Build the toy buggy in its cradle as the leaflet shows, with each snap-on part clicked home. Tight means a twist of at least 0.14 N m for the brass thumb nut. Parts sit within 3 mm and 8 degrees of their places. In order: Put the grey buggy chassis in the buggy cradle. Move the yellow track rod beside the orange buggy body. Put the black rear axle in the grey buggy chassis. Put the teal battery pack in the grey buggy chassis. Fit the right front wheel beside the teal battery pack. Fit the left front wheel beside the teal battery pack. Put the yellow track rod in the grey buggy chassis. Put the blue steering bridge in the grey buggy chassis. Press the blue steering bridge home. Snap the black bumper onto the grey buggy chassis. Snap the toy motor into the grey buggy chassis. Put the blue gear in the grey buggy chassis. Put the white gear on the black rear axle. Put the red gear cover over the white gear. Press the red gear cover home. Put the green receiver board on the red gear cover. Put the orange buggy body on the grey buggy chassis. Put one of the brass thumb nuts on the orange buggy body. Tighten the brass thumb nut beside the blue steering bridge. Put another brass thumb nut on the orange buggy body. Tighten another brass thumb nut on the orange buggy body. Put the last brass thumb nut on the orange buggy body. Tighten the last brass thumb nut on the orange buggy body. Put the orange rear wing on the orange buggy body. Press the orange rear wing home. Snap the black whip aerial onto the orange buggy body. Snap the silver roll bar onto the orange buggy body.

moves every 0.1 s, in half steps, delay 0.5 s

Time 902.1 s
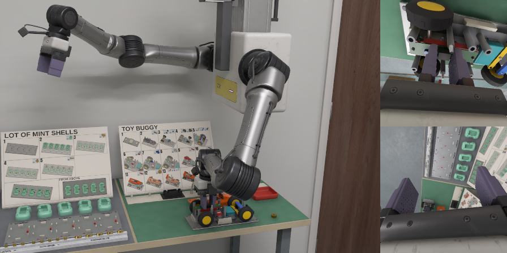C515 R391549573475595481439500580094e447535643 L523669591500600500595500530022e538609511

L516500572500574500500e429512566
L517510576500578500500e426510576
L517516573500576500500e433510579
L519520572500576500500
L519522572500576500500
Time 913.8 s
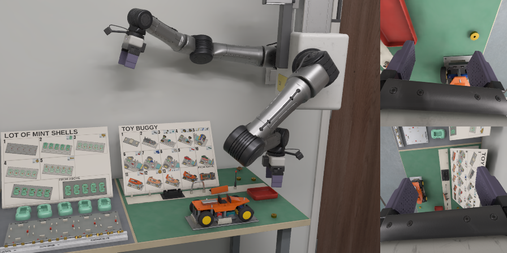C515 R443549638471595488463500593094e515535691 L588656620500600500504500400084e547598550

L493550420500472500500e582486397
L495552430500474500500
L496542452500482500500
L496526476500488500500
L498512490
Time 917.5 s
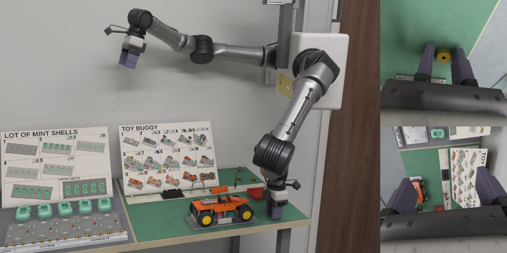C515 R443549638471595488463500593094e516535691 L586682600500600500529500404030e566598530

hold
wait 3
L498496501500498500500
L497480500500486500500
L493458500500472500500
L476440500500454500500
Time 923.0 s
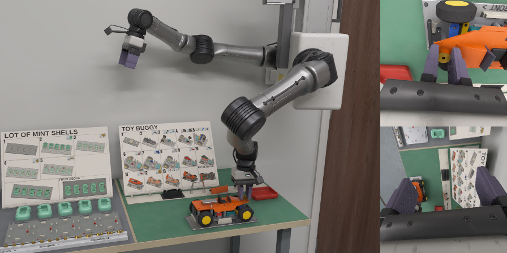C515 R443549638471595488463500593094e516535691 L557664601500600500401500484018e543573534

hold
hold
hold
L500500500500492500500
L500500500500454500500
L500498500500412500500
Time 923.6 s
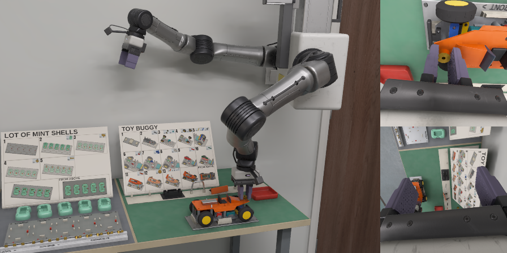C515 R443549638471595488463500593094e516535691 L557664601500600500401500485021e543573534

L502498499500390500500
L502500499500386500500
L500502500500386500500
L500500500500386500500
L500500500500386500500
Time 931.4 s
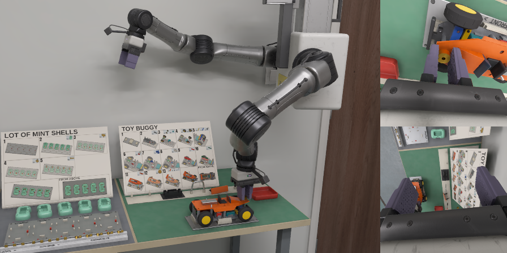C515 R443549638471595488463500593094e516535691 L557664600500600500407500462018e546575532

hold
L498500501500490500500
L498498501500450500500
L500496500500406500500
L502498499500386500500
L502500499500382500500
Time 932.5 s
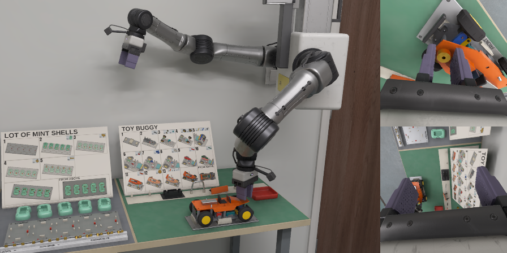C515 R443549638471595488463500593094e516535691 L557664600501600500460500408026e555583527

L500500500500382500500
L500500500498382501500e533526499
L501500502498380501500
L498500501500380500500
L500500500500382500500
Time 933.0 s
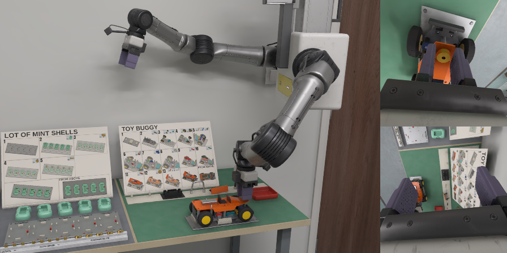C515 R443549638471595488463500593094e516535691 L557664600501600500563500423026e567591524

L500500500500382500500
L501500502500382500500
L500502500498382501500e535526505
L500502500498380501500
L500500500500382500500
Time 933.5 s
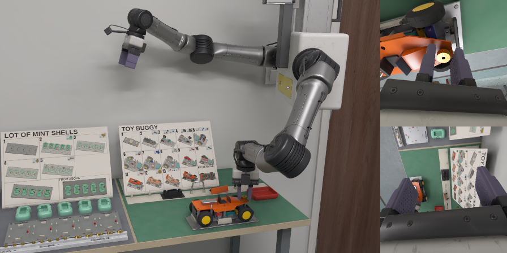C515 R443549638471595488463500593094e516535691 L557664600501600500599499510026e577599524

L501500502500382500500
L500500500500382500500
L500500500500382500500e543530516
L500500500500380500500
L500500500498380501500
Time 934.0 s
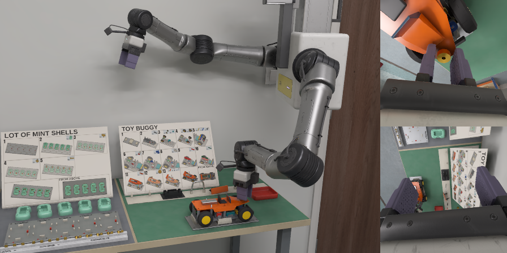C515 R443549638471595488463500593094e516535691 L557664600500600500537500593026e587606526

L501500502498382501500
L501500502500384500500e551532535
L500500500500390500500
L499500498498402501500
L500502500498434501500
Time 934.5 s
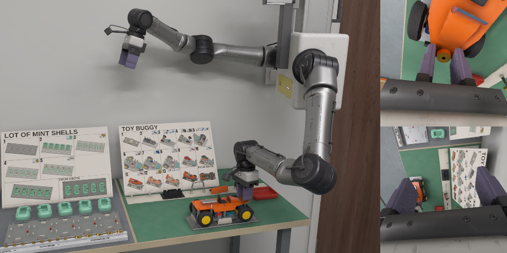C515 R443548638471595488463500593094e516535691 L557664600500600500426500567026e600615531

L501500502500466500500
L499500498500486500500
hold
hold
L501500502500500500500
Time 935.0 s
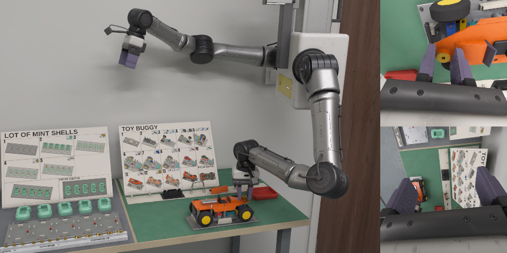C515 R443549638471595488463500593094e516535691 L557664600500600500401500487026e612623541

hold
hold
L500500500500500500482
hold
hold
hold
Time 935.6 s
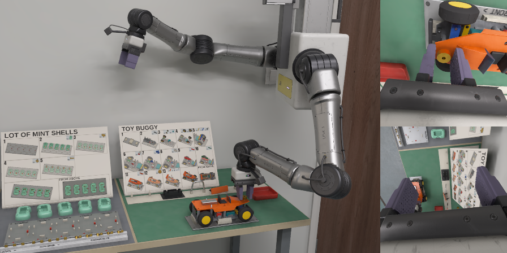C515 R443549638471595488463500593094e516535691 L557664600500600500403500477026e614623542

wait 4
L500500500500526500500e481490484
L500500500500570500500
L499500498500602500500
L499500498500614500500e442462455
L499500498500616500500
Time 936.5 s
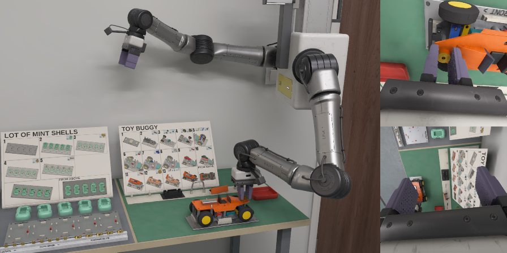C515 R443549638471595488463500593094e516535691 L557664600500600500403500477019e614623542

L500500500500616500500
L500500500500616500500
L500500500502614499500
L500500500502614499500e449466479
L500500500500616500500
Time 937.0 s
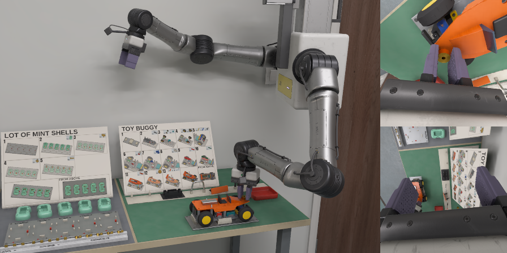C515 R443548638471595488463500593094e516535691 L557664600500600500419500559019e601615532

L500500500500616500500
L500500500500614500500
L500500500500614500500
L500500500500614500500
L498500501500616500500
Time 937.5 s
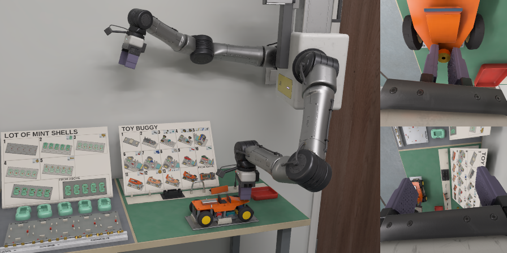C515 R443549638471595488463500593094e516535691 L557664600500600500512500599019e588607526

L498500501500616500500e456470496
L500500500500614500500
L500500500500614500500
L500500500500616500500
L500500500500616500500
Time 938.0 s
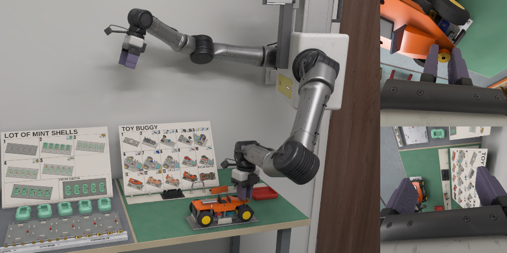C515 R443549638471595488463500593094e516535691 L557664600500600500596500528019e578600524

L500500500500614500500
L500500500500614500500e459468507
L500500500500616500500
L500500500500616500500
L500502500500614500500
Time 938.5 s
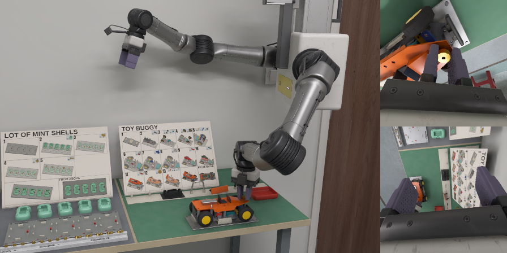C515 R443549638471595488463500593094e516535691 L557664600500600500578500438019e568593524

L500502500500614500500
L500502500500610500500
L500502500500604500500
L500502500500582500500
L500502500500548500500
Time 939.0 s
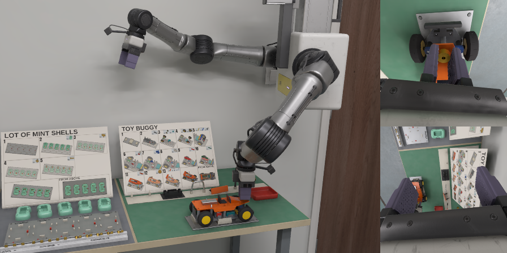C515 R443549638471595488463500593094e516535691 L557664600500600500474500403019e558585526

L500502500500522500500
hold
hold
L500502500500500500500
hold
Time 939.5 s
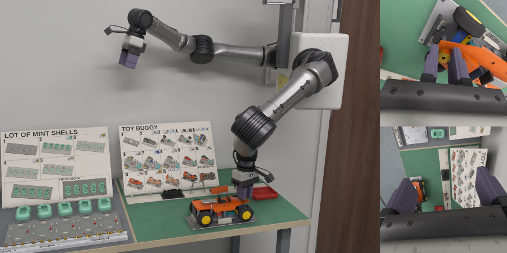C515 R443549638471595488463500593094e516535691 L557664600500600500418500442019e549578530

hold
L500502500500498500510
L500502500500498500507
hold
hold
hold
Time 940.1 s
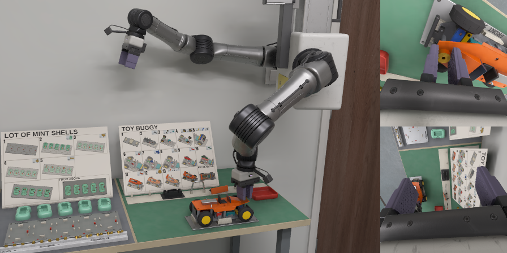C515 R443549638471595488463500593094e516535691 L557664600500600500416500446019e548577530

hold
L500498500500474500500
L500496500500432500500
L501498502500400500500
L501500502500390500500
L500500500500388500500
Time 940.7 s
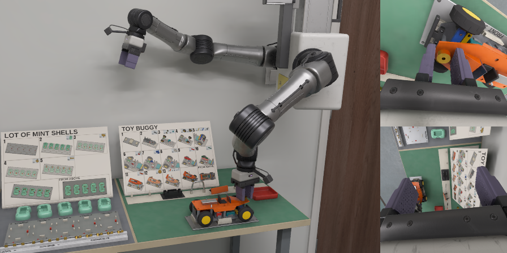C515 R443549638471595488463500593094e516535691 L557665600500600500416500445026e549578530

L499500498500388500500
L500500500500388500500
L500500500500388500500e533526492
L500500500500388500500
L500500500498390501500
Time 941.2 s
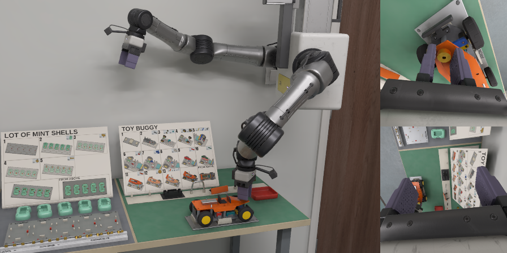C515 R443549638471595488463500593094e516535691 L557664601500600500485500401026e558585526

L500500500498388501500
L501502502500388500500
L500502500500388500500
L500500500500390500500
L500500500500388500500e533522502
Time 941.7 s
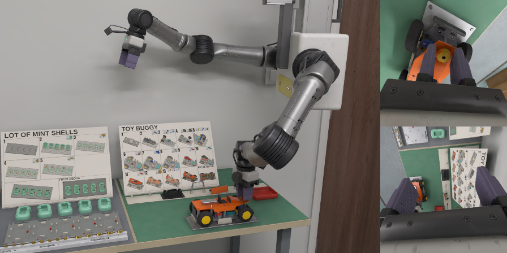C515 R443548638471595488463500593094e516535691 L557664600500600500577500436026e568592524

L500500500500388500500
L500500500500388500500
L500500500500388500500
L501500502498388501500
L500500500498390501500
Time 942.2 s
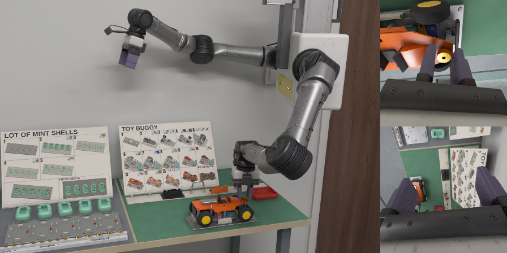C515 R443549638471595488463500593094e516535691 L557664600500600500597500523026e578600524

L500500500500390500500e537524511
L500500500500388500500
L500500500500388500500
L501502502500388500500
L500502500500388500500e545530522
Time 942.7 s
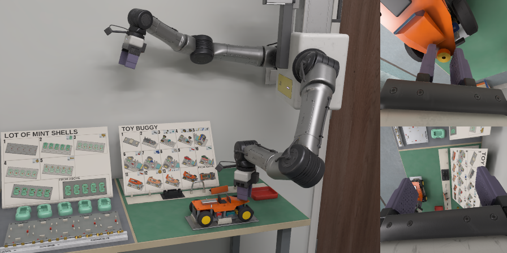C515 R443549638471595488463500593094e516535691 L557664601500600500530500595026e588607526

L500500500500388500500
L500500500498388501500
L501500502498388501500
L501500502500394500500e550530543
L500500500500402500500
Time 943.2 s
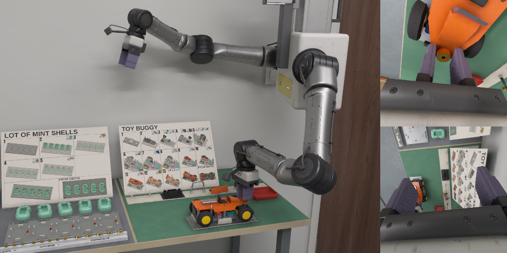C515 R443549638471595488463500593094e516535691 L557664600501600500427500568026e599615531

L499500498498422501500
L500500500498454501500
L500500500500478500500
hold
hold
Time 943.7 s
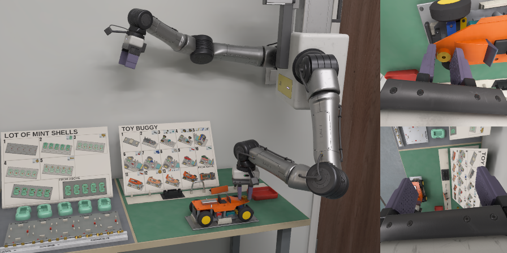C515 R443548638471595488463500593094e516535691 L557664600500600501403500476026e613623541

hold
L500500500500500500483
hold
hold
hold
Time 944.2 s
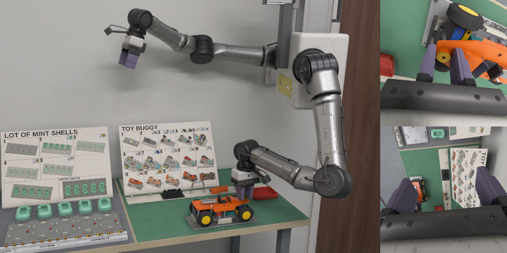C515 R443549638471595488463500593094e516535691 L557664600500600500411501455026e617625545

hold
hold
L500500500500526500500e482490481
L500500500500570500500
L499500498500602500500
L500500500500614500500e440464449
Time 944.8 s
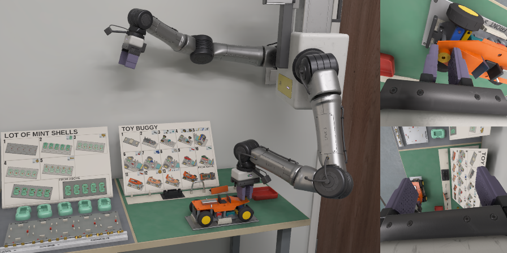C515 R443549638471595488463500593094e516535691 L557664600500600500411501454019e617625545

L498500501500616500500
L498500501500616500500
L500500500500614500500
L500500500502614499500e448464471
L500500500502614499500
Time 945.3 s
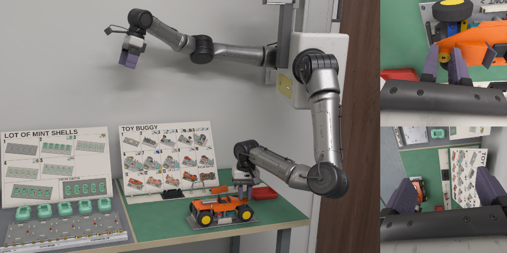C515 R443549638471595488463500593094e516535691 L557664600500600500401500517019e607619536

L500500500500614500500
L500500500500614500500
L500500500500614500500
L500500500500616500500
L500500500500616500500e456470489
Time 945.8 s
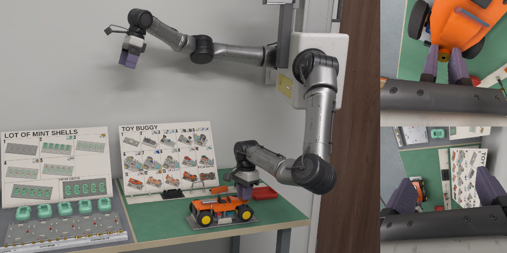C515 R443549638471595488463500593094e516535691 L557664600500600500467500594019e593610528

L500500500500614500500
L500500500500614500500
L500500500500614500500
L500500500500614500500
L500502500500616500500
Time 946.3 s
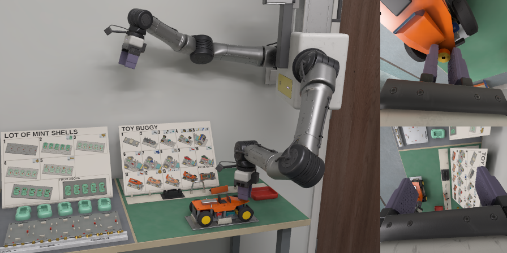C515 R443549638471595488463500593094e516535691 L557664600500600500566500575019e582603524

L500502500500616500500e458470503
L500502500500614500500
L500502500500614500500
L500502500500614500500
L500502500500616500500
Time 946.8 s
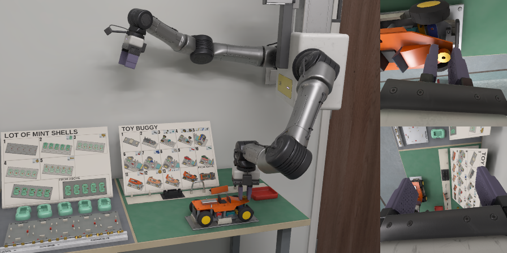C515 R443549638471595488463500593094e516535691 L557664600500600500598500480019e573596523

L500502500500614500500
L500502500500614500500
L500502500500614500500
L500502500500616500500e450462520
L500502500500610500500
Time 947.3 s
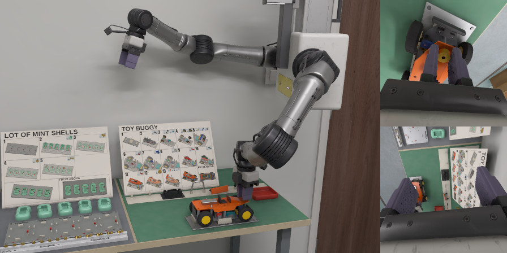C515 R443549638471595488463500593094e516535691 L557664600500600500531500405019e562588524

L500502500500604500500
L500502500500580500500
L500502500500548500500
L500502500500522500500
L500502500500508500500
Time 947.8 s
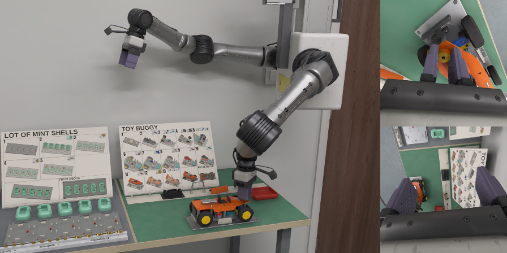C515 R443549638471595488463500593094e516535691 L557664600500600500433500425019e551579529

hold
hold
L500502500500498500510
L500502500500498500507
hold
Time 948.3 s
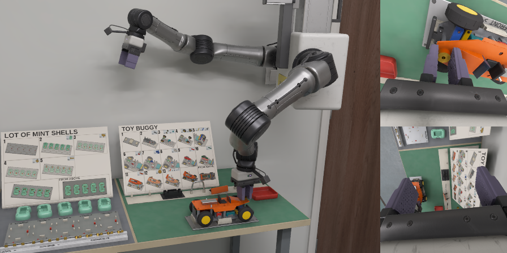C515 R443549638471595488463500593094e516535691 L557664600500600500409500459019e546575532

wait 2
L500500503
L500498503500474500500
L500498500500430500500
L502498499500398500500
L502498499500388500500
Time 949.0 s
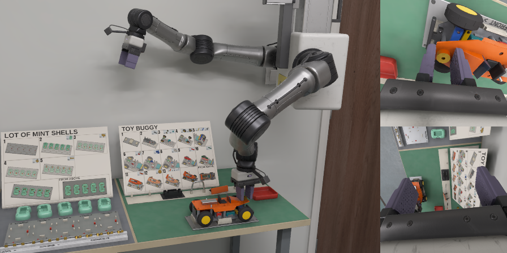C515 R443549638471595488463500593094e516535691 L557665600500600500409500459026e546575532

L500500503500386500500
L500500500500386500500
L500500500500386500500
L500500500498388501500
L500502500498388501500
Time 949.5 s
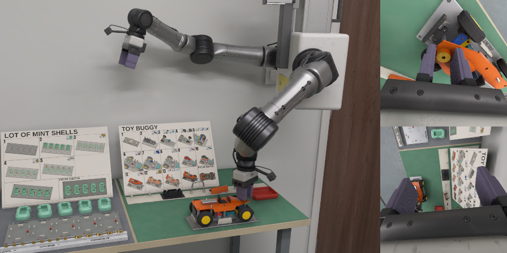C515 R443549638471595488463500593094e516535691 L557664600501600500451500413026e553581527

L500502500500386500500
L500500500500386500500
L500500500500386500500
L500500500500386500500e533524499
L500500500498386501500
